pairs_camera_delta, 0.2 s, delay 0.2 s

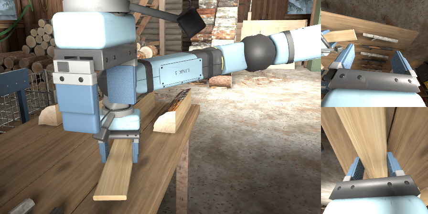R -92 110 635, 1 95 30, -100 1 0, 59. L -66 -2 327, 1 95 30, -26 29 -92, 94. Camera 333, -1 -95 -30

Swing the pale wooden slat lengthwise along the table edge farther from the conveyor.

R: position x=+28 y=-1 z=+9 rotation rx=-0.2 ry=+13.2 rz=+4.0 grip=-10 | L: position x=+0 y=+0 z=+0
